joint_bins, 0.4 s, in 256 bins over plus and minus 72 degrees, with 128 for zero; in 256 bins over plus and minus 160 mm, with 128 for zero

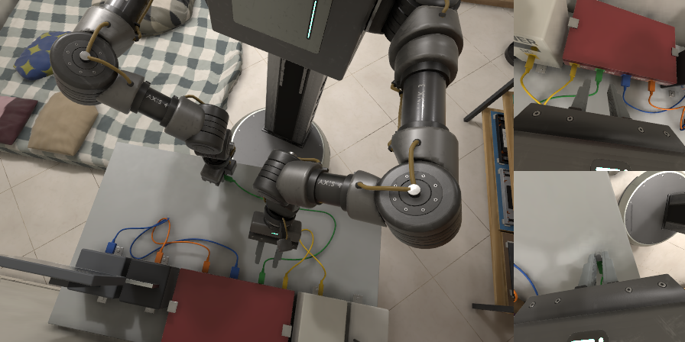R joints 92 -2 -119 106 -62 -8 102, 407 -24 37, 2 0 -100, -100 -7 -2, 12. L joints 96 19 -123 115 -71 -45 23, 567 195 107, 63 12 -77, 24 -97 5, 32. Torso joints 756. Base. Camera 632 200 885, -31 -16 -94, -45 89 0

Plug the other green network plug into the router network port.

138 119 133 133 130 112 102 0 114 174 139 150 188 119 53 74 128 128 128 128
